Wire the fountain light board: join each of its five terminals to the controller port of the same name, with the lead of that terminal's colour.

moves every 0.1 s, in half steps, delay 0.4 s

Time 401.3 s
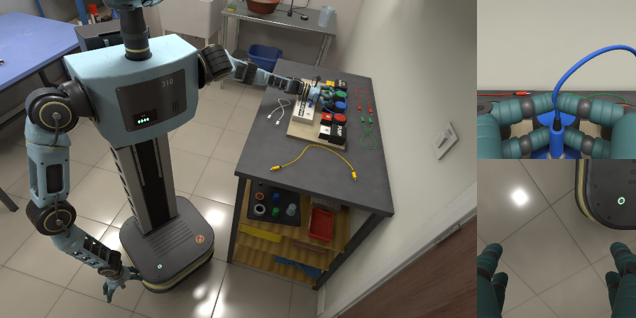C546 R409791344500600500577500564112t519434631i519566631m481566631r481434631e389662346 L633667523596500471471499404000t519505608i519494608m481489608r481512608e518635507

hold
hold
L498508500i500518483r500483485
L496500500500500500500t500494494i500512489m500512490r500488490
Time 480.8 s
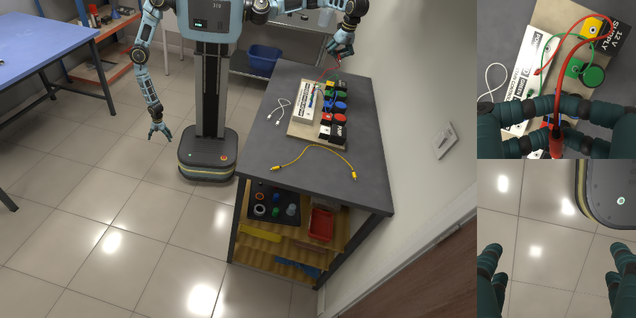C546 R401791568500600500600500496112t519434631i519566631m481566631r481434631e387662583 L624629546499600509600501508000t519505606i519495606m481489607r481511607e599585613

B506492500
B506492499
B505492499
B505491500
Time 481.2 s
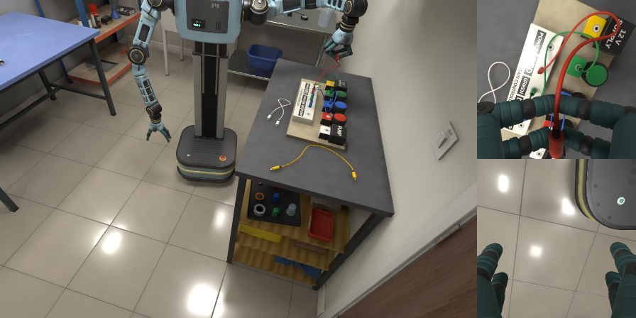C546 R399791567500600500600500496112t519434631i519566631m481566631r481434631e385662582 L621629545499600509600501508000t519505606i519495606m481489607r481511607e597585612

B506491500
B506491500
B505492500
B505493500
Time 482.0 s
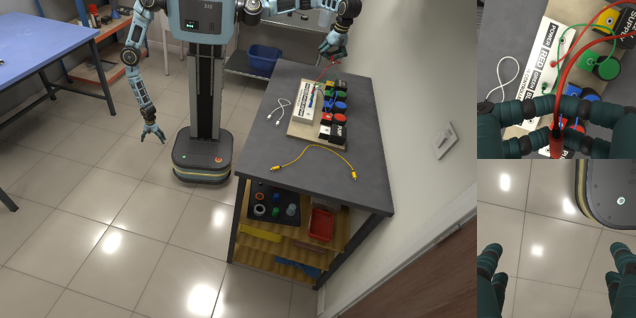C546 R391791563500600500600500496112t519434631i519566631m481566631r481434631e378662578 L614629540499600509600501508000t519505606i519495606m481489607r481511607e589585607

hold
B501499500
hold
B502497500
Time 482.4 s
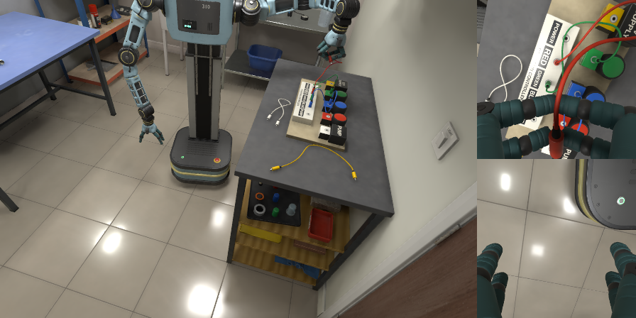C546 R389791562500600500600500496112t519434631i519566631m481566631r481434631e376662576 L612629539499600509600501507000t519505606i519495606m481489607r481511607e587585605

B503495500
B504494500
B504493500
B505493500
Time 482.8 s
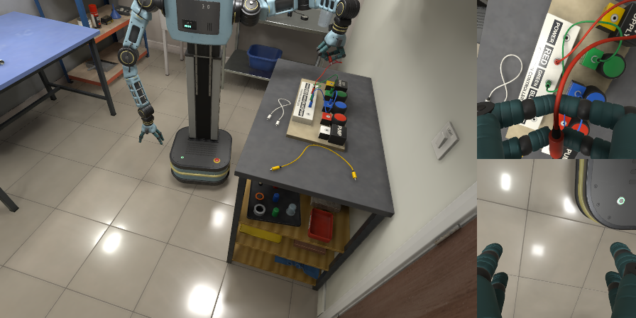C546 R389791561500600500600500496112t519434631i519566631m481566631r481434631e375662576 L612629538499600509600501507000t519505606i519495606m481489607r481511607e587585605

B506492500
B506492499
B506491499
B505491500
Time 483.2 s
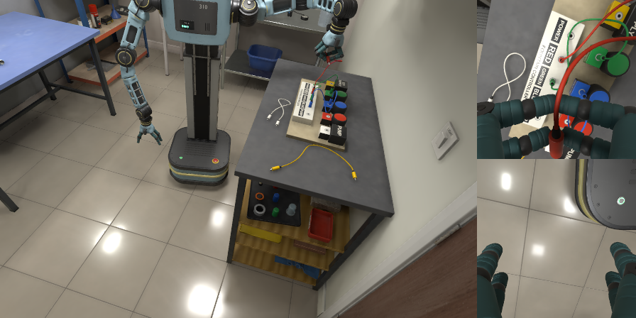C546 R386791560500600500600500496112t519434631i519566631m481566631r481434631e373662575 L609629537499600509600501507000t519505606i519495606m481489607r481511607e584585604

B505491500
B505492500
B505493500
B504494500
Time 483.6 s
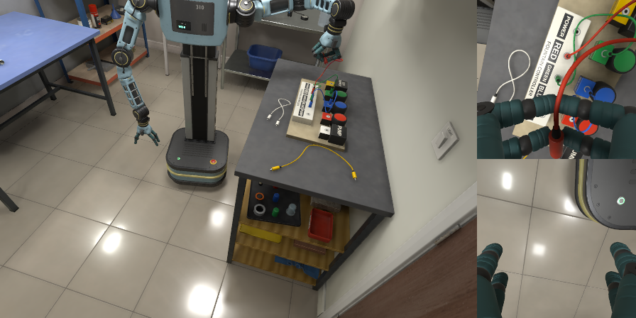C546 R382791557500600500600500495112t519434631i519566631m481566631r481434631e369662572 L605629534499600509600501507000t519505606i519495606m481489607r481511607e581585601

B504495499
B503496500
hold
B501499500
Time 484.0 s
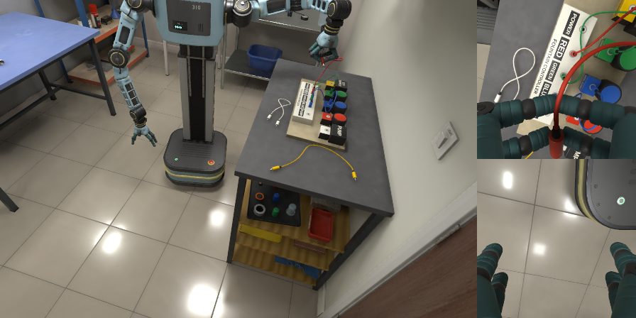C546 R379791556500600500600500496112t519434631i519566631m481566631r481434631e366662570 L601629532499600509600501507000t519505606i519495606m481489607r481511607e577585599

B501498499
B502497500
hold
hold
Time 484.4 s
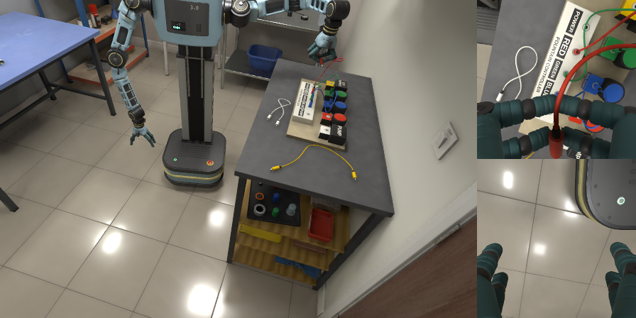C546 R377791555500600500600500495112t519434631i519566631m481566631r481434631e364662569 L600629531499600509600501507000t519505606i519495606m481489607r481511607e575585598

hold
hold
hold
hold
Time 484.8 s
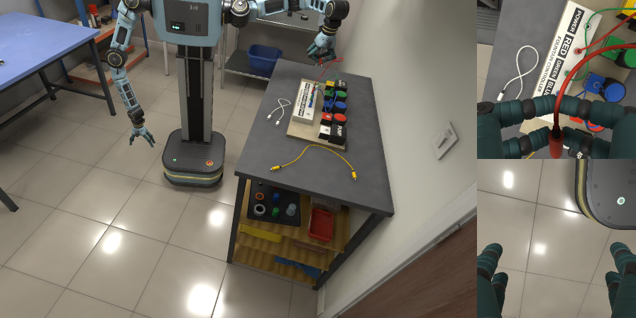C546 R377791554500600500600500495112t519434631i519566631m481566631r481434631e363662569 L599629531499600509600501507000t519505606i519495606m481489607r481511607e575585597

hold
L498500494502506494500
L501504486505516488500
L502508472512530475500
L505512460518542465500
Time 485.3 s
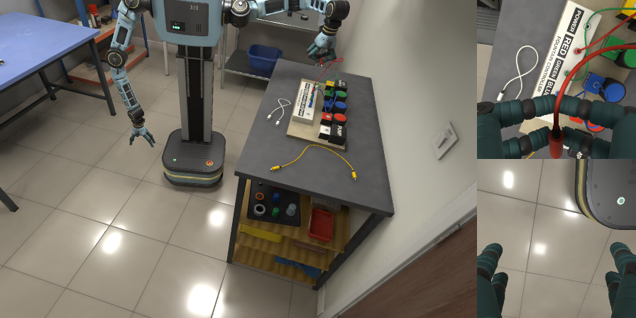C546 R377791554500600500600500495112t519434631i519566631m481566631r481434631e363662569 L599629531499600509600501507000t519505606i519495606m481489607r481511607e575585597

L505516452523550456500
L506518447525554454500
L506518445527556454500
L508518445527558456500
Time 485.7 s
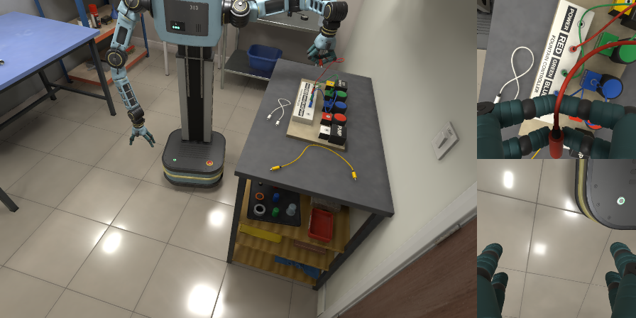C546 R377791554500600500600500495112t519434631i519566631m481566631r481434631e363662569 L600630529505599511600495500000t519505606i519495606m481489607r481511607e575586595

L508520443529558456500
L508522443531556456500
L510522441533554456500
L514524439537552457500
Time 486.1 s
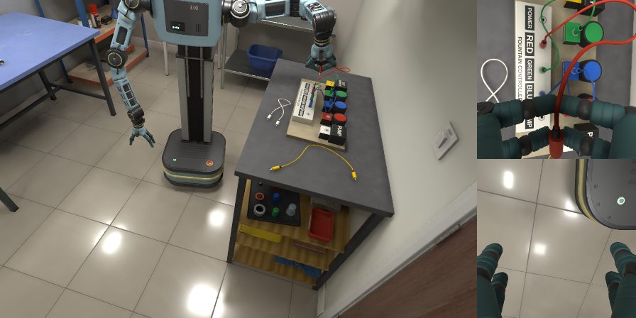C546 R377791554500600500600500495112t519434631i519566631m481566631r481434631e363662569 L602633520534592519591473468000t519505606i519495606m481489607r481511607e577589586

L518526439539550457500
L524528440541546457500
L533534454545542455500
L542540471549538454500
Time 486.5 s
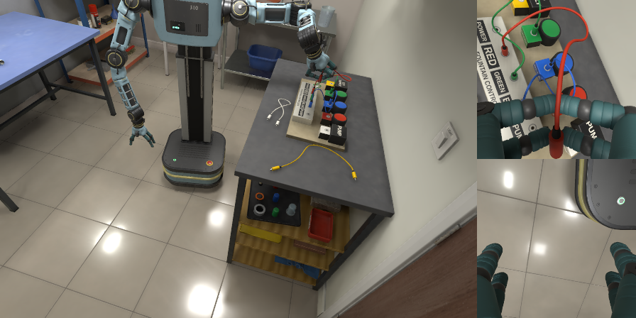C546 R377791554500600500600500495112t519434631i519566631m481566631r481434631e363662569 L605636510561577519567462436000t519505606i519495606m481489607r481511607e578596576

L543554487553534454500
L538566497555528456500
L528574504549520462500
L520576505540514469500
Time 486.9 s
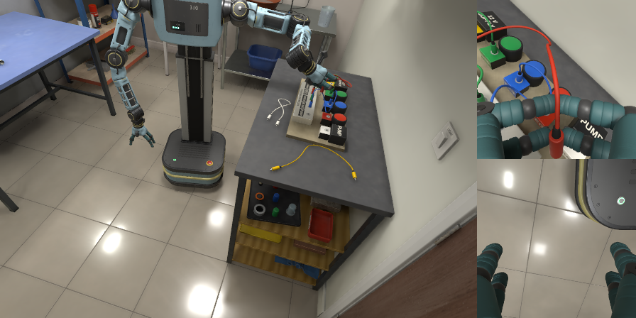C546 R377791554500600500600500495112t519434631i519566631m481566631r481434631e363662569 L609640500582556516538468413000t519505606i519495606m481489607r481511607e577608567

L514566505527508482500
L508552503513504491500
L504530504
hold
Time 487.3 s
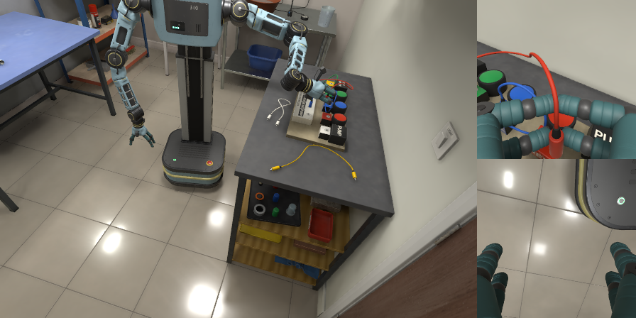C546 R377791554500600500600500495112t519434631i519566631m481566631r481434631e363662569 L616650498595530514518490402000t519505606i519495606m481489607r481511607e575615564

hold
hold
hold
hold
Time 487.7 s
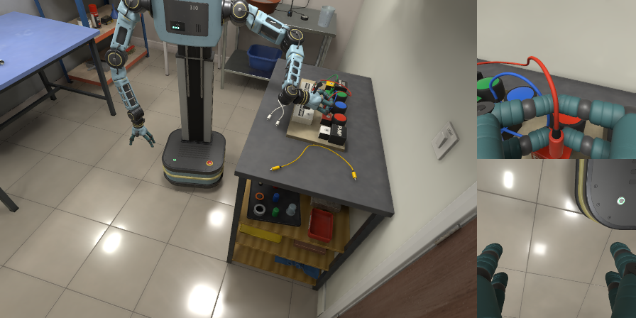C546 R377791554500600500600500495112t519434631i519566631m481566631r481434631e363662569 L618659499597520514514500401000t519505606i519495606m481489607r481511607e573621562

L500508502
L502516504
L512518505
L521510507
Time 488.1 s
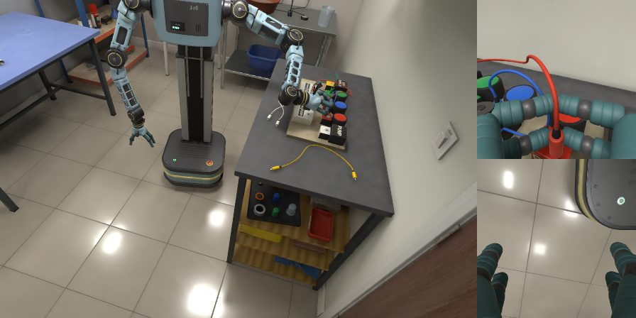C546 R377791554500600500600500495112t519434631i519566631m481566631r481434631e363662569 L619660499597520514514500401000t519505606i519495606m481489607r481511607e573621562

L529504508
L531500508
L525498506
L516498505
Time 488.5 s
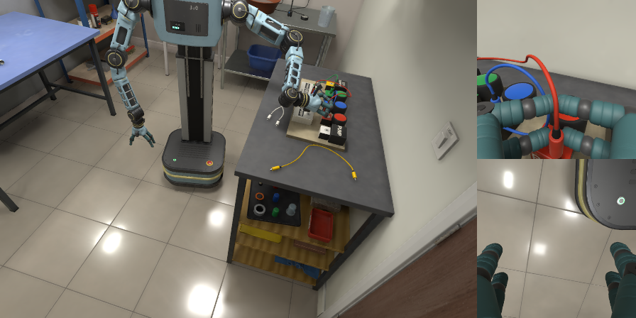C546 R377791554500600500600500495112t519434631i519566631m481566631r481434631e363662569 L620663499597520514514500401000t519505606i519495606m481489607r481511607e573622562

L508498503
hold
hold
hold
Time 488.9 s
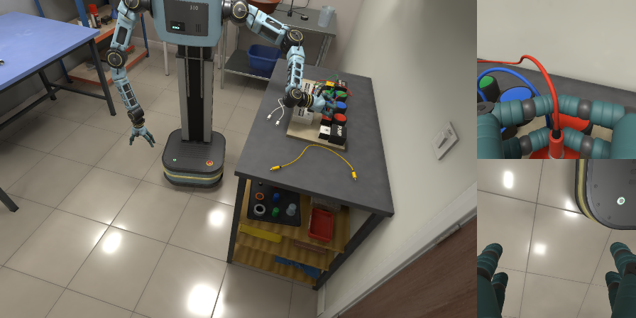C546 R377791554500600500600500495112t519434631i519566631m481566631r481434631e363662569 L625663500597520514514500401000t519505606i519495606m481489607r481511607e573621563

L500498502
L502500502500500502500
L504504502
L502506502
L500510502
L498510502
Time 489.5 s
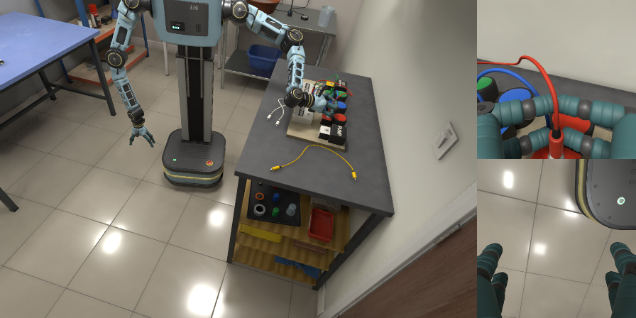C546 R377791554500600500600500495112t519434631i519566631m481566631r481434631e363662569 L626663500597520514514500401000t519505606i519495606m481489607r481511607e573621563

L498508502
L498506502
L498504502
hold
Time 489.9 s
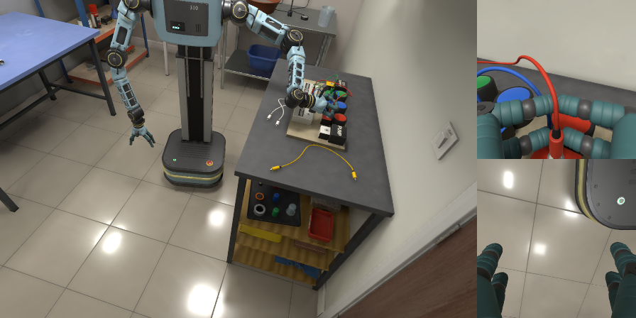C546 R377791554500600500600500495112t519434631i519566631m481566631r481434631e363662569 L626664500597521514514500401000t519505606i519495606m481489607r481511607e573622563

hold
hold
L500506502
L500512502
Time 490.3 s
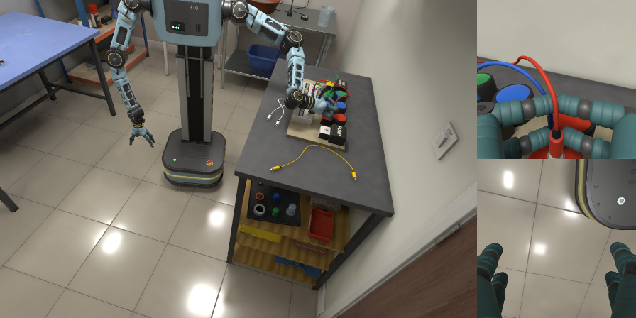C546 R377791554500600500600500495112t519434631i519566631m481566631r481434631e363662569 L626666500597521514514500401000t519505606i519495606m481489607r481511607e573622562

L498518502
L498518502
L498520502
L498522502
L498518502
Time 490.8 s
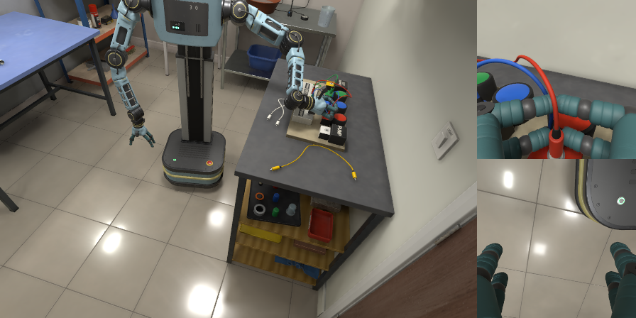C546 R377791554500600500600500495112t519434631i519566631m481566631r481434631e363662569 L626667500597521514514500401000t519505606i519495606m481489607r481511607e573623562

L498516500
hold
hold
hold
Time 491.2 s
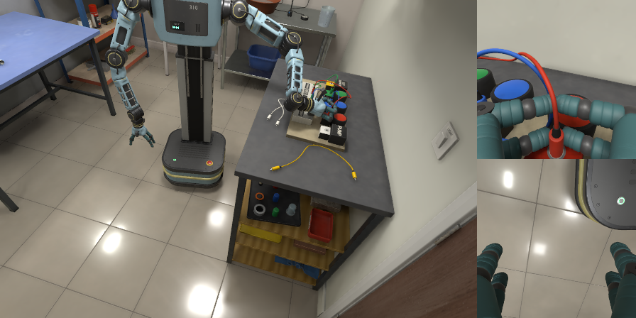C546 R377791554500600500600500495112t519434631i519566631m481566631r481434631e363662569 L626669500597521514514500401000t519505606i519495606m481489607r481511607e572624561

hold
L498506502t500492494i500513489m500515488r500485488
L498498502t500501499i500503496m500507495r500493495
L498498502500500498500t500511502i500490501m500496500r500504500
L496498502t500514503i500485503m500491502r500508502
L488496501i500485503m500491502r500509502
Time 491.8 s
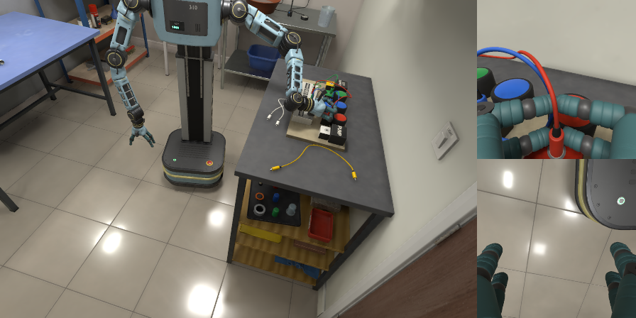C546 R377791554500600500600500495112t519434631i519566631m481566631r481434631e363662569 L626669500597522514514500401000t519505606i519495606m481489607r481511607e572624561

L474492500i500491502m500493502
L456490497m500497501r500503501
L441488494500500500500t500501500
L431484493498500506500m500501500
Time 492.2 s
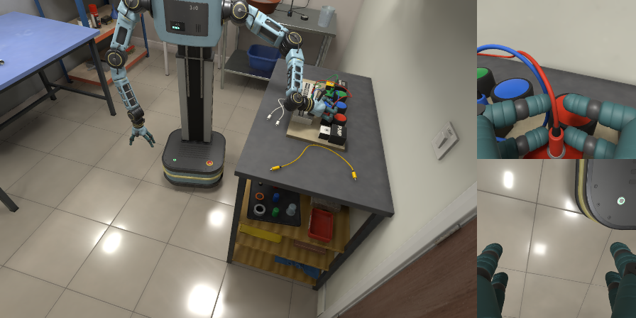C546 R377791554500600500600500495112t519434631i519566631m481566631r481434631e363662569 L626669500597522514514500401013t519516608i519486608m481484608r481516608e572624562

L427478491499500512500
L431464493498500524500
L439448494494498534500
L454430495493498543500
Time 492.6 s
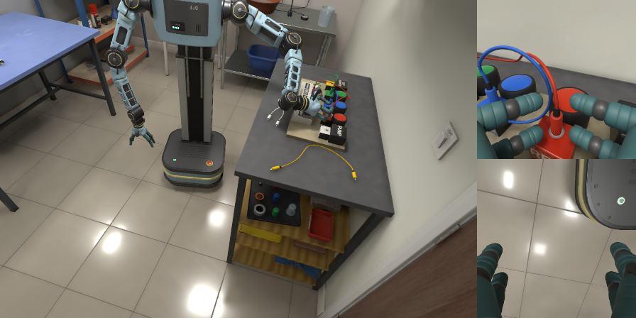C546 R377791554500600500600500495112t519434631i519566631m481566631r481434631e363662569 L619667499597522513514500401023t519519609i519480609m481480609r481520609e572624561

L468414498493498547500
L480392499494500555500
L480380503490500561500
L449404514478496560500
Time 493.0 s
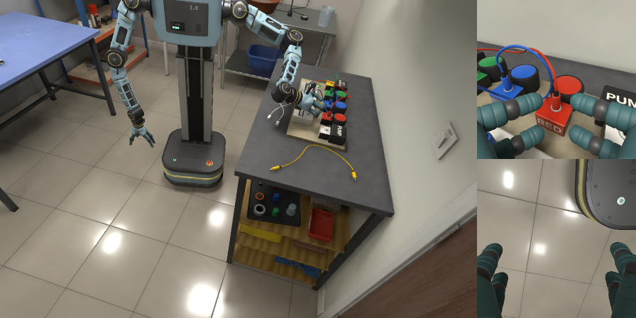C546 R377791554500600500600500495112t519434631i519566631m481566631r481434631e363662569 L608662498593535513514500401023t519520609i519480609m481481609r481520610e573622562

L410444526468490554500
L380476536461480549500
L369494541461470549500
L369504541465462551500
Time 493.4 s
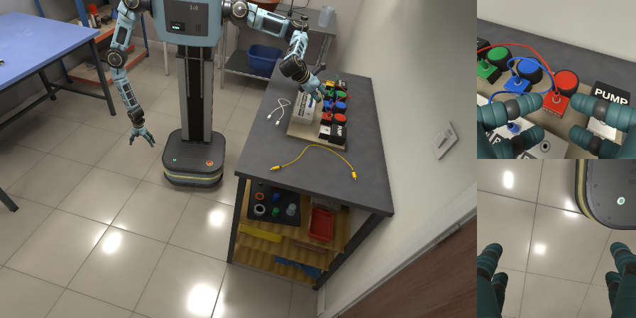C546 R377791554500600500600500495112t519434631i519566631m481566631r481434631e363662569 L604646497578562511514499401023t519520609i519480609m481481609r481520610e576611566

L373516541470458552500
L386536536474452552500e500474526
L400558533477448550500
L422582526481444547500
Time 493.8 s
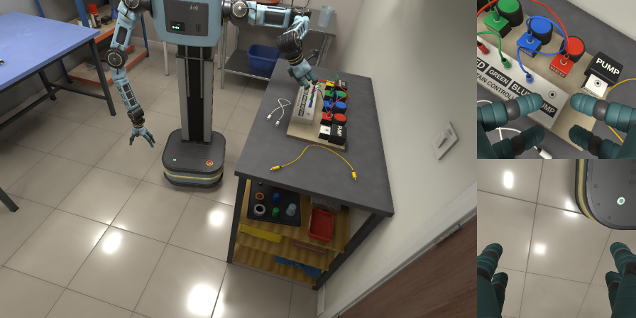C546 R377791554500600500600500495112t519434631i519566631m481566631r481434631e363662569 L585642502557582502527484405023t519520609i519480609m481481609r481520610e578600573

L441598520485442545500
L461608513489440543500
L473610510491440541500
L479606510494446534500
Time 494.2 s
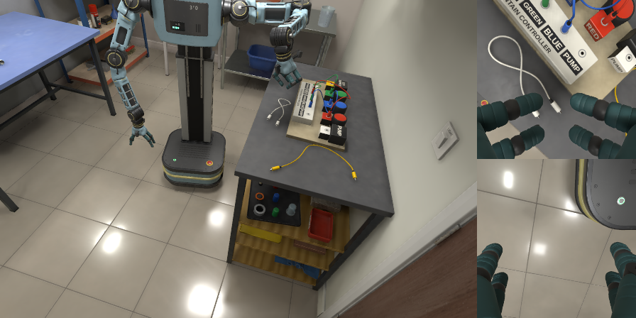C546 R377791554500600500600500495112t519434631i519566631m481566631r481434631e363662569 L566649507532595500555481419023t519520609i519480609m481481609r481520610e578595577

L481598509496456526500
L484578507497472514500
L488554505498486506500
L492530503
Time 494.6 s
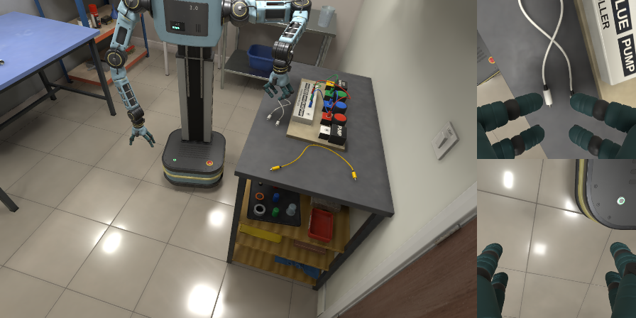C546 R377791554500600500600500495112t519434631i519566631m481566631r481434631e363662569 L558667509509600501582493443023t519520609i519480609m481481609r481520610e578593579

hold
hold
hold
hold
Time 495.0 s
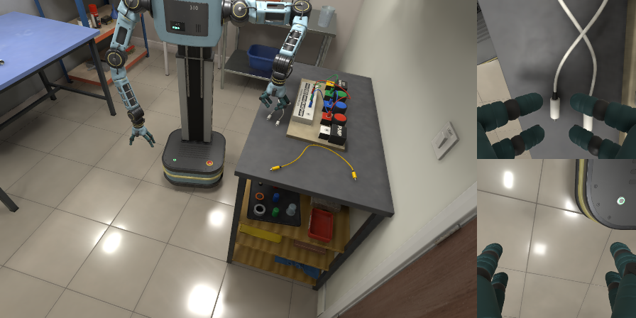C546 R377791554500600500600500495112t519434631i519566631m481566631r481434631e363662569 L556680510501600500590500457023t519520609i519480609m481481609r481520610e578596578

L500516502
L500534502498500502500
L500546502
L500548502
L500542504500500500500
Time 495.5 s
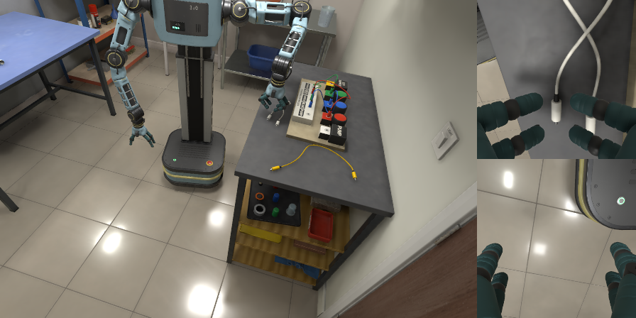C546 R377791554500600500600500495112t519434631i519566631m481566631r481434631e363662569 L556681510500600500590500457023t519520609i519480609m481481609r481520610e578597577

L500534502
L498526502
L498520502
L498512502
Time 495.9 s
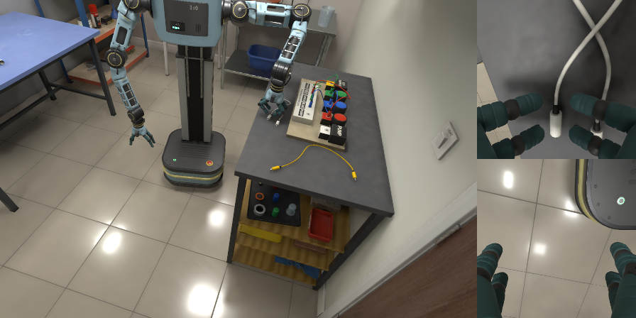C546 R377791554500600500600500495112t519434631i519566631m481566631r481434631e363662569 L556688510499600500590501457023t519520609i519480609m481481609r481520610e578599576

hold
hold
Lm500499500
hold
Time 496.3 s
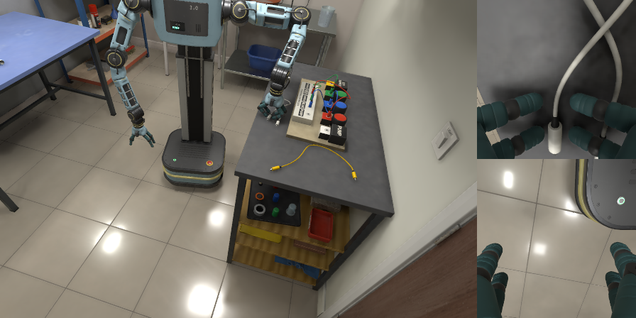C546 R377791554500600500600500495112t519434631i519566631m481566631r481434631e363662569 L556692510500600500590500457023t519519609i519480609m481481609r481520609e578602574

Li500500501r500500501
Lt500496501i500504501m500504501r500495501
hold
Lt500496501i500504501m500504501
Lt500495500i500504500m500505500r500495500
L500508502i500504500m500505500r500495500
Lt500496501i500504501
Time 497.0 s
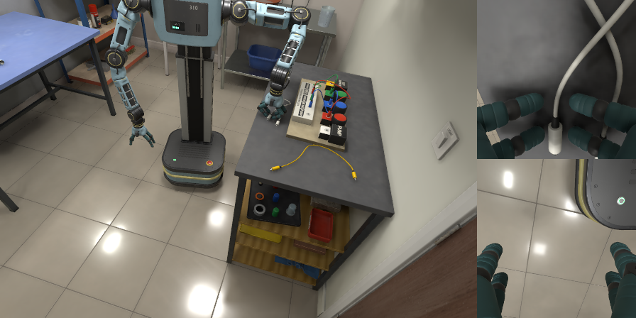C546 R377791554500600500600500495112t519434631i519566631m481566631r481434631e363662569 L556692510500600500590500457020t519518609i519482609m481482609r481518609e578602574

Lt500496501i500504501m500499501r500501501
Lt500496501i500504501
Lt500496501i500504501
Lt500496501i500504501
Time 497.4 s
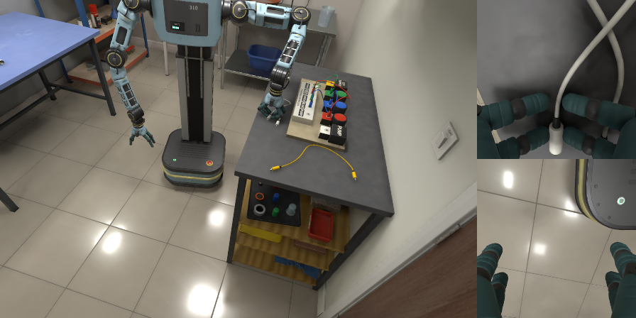C546 R377791554500600500600500495112t519434631i519566631m481566631r481434631e363662569 L556692510500600500590500457009t519512608i519487608m481487608r481513608e578602574

Lt500496501i500504501
Lt500498499i500504498m500504498r500496498
Lt500493494i500511491m500512492r500488492
Lt500489489i500518484m500519485r500481485
L498502504t500488489i500519483m500519484r500481484
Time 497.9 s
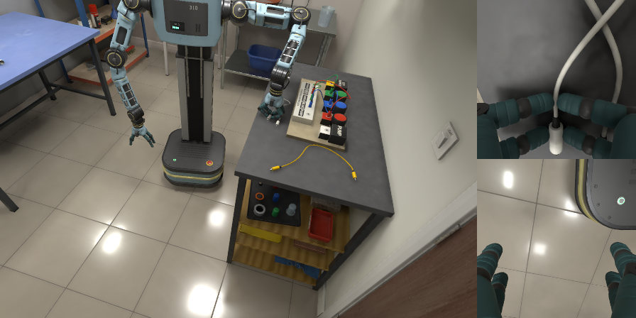C546 R377791554500600500600500495112t519434631i519566631m481566631r481434631e363662569 L556692510500600500590500457001t519507609i519490609m481486609r481514609e578602574

L498492504r500482485
L500480502
L500464502t500490492i500515487
L502436500500504498500
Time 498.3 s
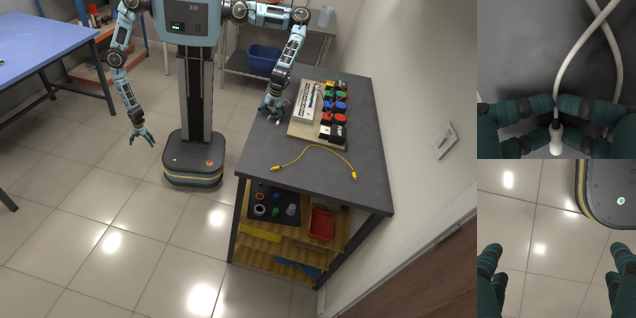C546 R377791554500600500600500495112t519434631i519566631m481566631r481434631e363662569 L556693510500600500590500457000t519507608i519492608m481488607r481511607e578602574

L508406497499508492500
L512392495501520482500
L510400497504536470500
L510414497507550457500
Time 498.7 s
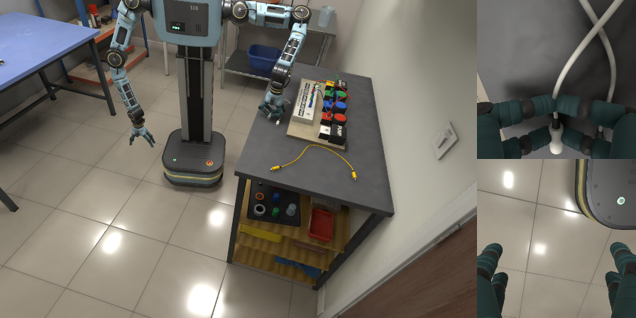C546 R377791554500600500600500495112t519434631i519566631m481566631r481434631e363662569 L556689510500600500590500457000t519505607i519494606m481489607r481511607e578601575

L508422495508556449500
L510424493510558445500
L514426495512556443500
L522430492514554441500
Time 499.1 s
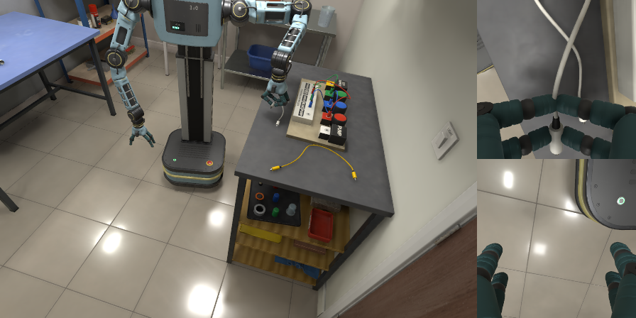C546 R377791554500600500600500495112t519434631i519566631m481566631r481434631e363662569 L558673510511599500583491445000t519505607i519494606m481489607r481511607e578595578

L529434490516552439500
L543446483518548437500
L557464480520546436500
L569484477519542434500
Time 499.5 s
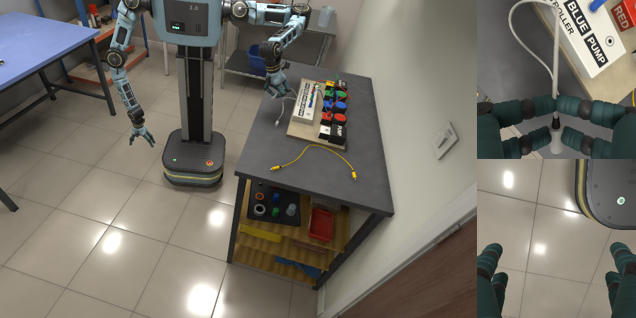C546 R377791554500600500600500495112t519434631i519566631m481566631r481434631e363662569 L561661508540592497556474421000t519505607i519494606m481489607r481511607e578598575

L575496481521538430500
L581502484521534428500
L583502486523530426500
L587506488523526426500
